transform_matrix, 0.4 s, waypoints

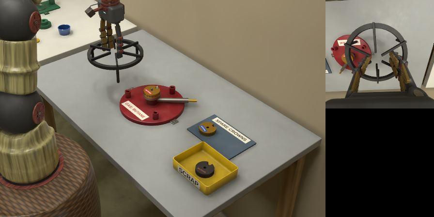R 593 204 174, 0 1 -100, 24 97 1, 64. Camera -505 -875 1043, 63 49 -60, 61 -79 0
matrix: -0.971 0.239 0.003 0.593 0.239 0.971 0.006 0.204 -0.001 0.007 -1.000 0.174; gripper: 0.064

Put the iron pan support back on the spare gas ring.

matrix: -0.971 0.240 -0.004 0.594 0.240 0.971 0.001 0.062 0.004 0.000 -1.000 0.164; gripper: 0.054
